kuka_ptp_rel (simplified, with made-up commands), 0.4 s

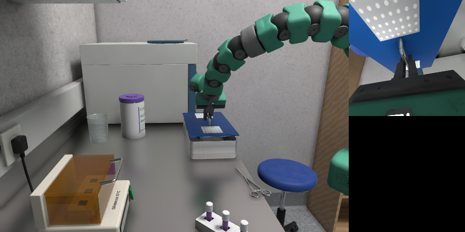R joints -24 11 -23 20 7 17 79, 541 339 122, 47 -24 -85, 46 89 0, 8. Torso joints 407. Camera -286 979 438, 83 -48 -29, -50 -86 -1

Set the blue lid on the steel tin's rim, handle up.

PTP_REL {A1 0.17, A2 0.40, A3 -0.55, A4 0.21, A5 0.26, A6 -0.63, A7 0.92}
GRIP(0.0)
